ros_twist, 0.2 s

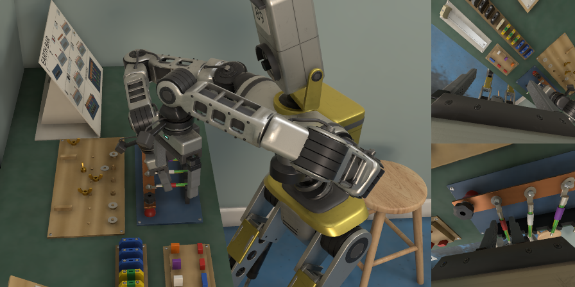R 261 -209 57, -24 15 -96, -49 -87 -1, 25. L 401 46 311, 0 0 -100, 0 -100 0, 110. Base. Camera 984 928 1152, -50 -64 -58, -81 59 4

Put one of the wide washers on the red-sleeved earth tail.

right_twist: {linear: {x: 0.026, y: -0.010, z: 0.074}, angular: {x: 0.00, y: 0.00, z: 0.00}}
right_gripper: {position: 0.034}
left_twist: {linear: {x: 0.000, y: 0.000, z: 0.000}, angular: {x: 0.00, y: 0.00, z: 0.00}}
left_gripper: {position: 0.110}
cmd_vel: {linear: {x: 0.000, y: 0.000}, angular: {z: 0.00}}
